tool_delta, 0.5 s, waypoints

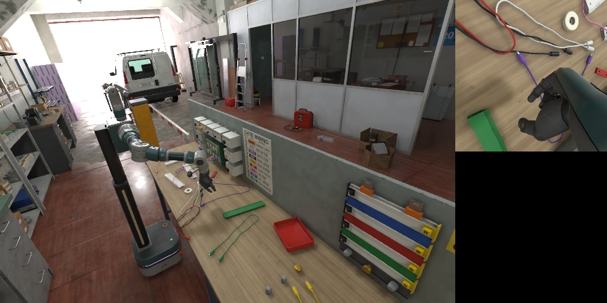R -176 764 1076, 54 81 -23, -60 56 57, 17, tips 15 24 125, 15 69 126, 7 44 74, -9 40 65, -21 39 60. Base. Camera 1763, -5 44 90, 99 11 0

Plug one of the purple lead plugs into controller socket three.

R452599477473537554499t500500500i500500500m500500500r500500500l500500499 B500500500
